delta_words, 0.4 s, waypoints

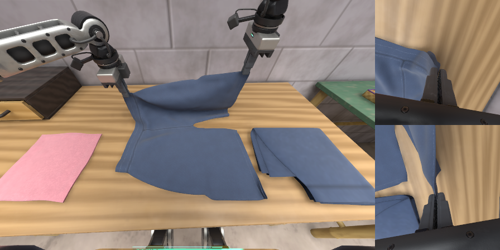R 204 196 434, 0 99 16, -4 -16 99, 3. L -238 277 414, -1 99 16, -4 -16 99, 3. Base. Head 0 48. Camera 1225, 0 74 67, 100 0 0

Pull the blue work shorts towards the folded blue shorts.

R right 3 down 9 near 17 tipaway 1 open 3 L right 3 near 37 tipaway 2 open 2 B500500500
